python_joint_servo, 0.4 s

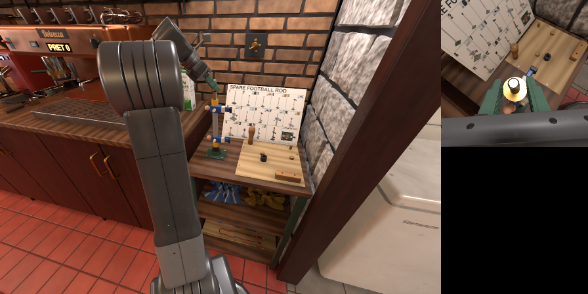R joints 3 25 58 -40 90 78, 567 -218 333, 7 -65 -76, -99 -11 0, 33. Torso joints 280. Base. Camera -85 -28 530, 77 -25 -59, -31 -95 0
arm.servo_j([0.049, 0.435, 1.004, -0.696, 1.570, 1.364])
arm.gripper.move(0.033)
torso.move(0.280)
base.move(0.000, 0.000, 0.000)

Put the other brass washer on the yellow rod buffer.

arm.servo_j([0.052, 0.425, 1.111, -0.689, 1.485, 1.419])
arm.gripper.move(0.024)
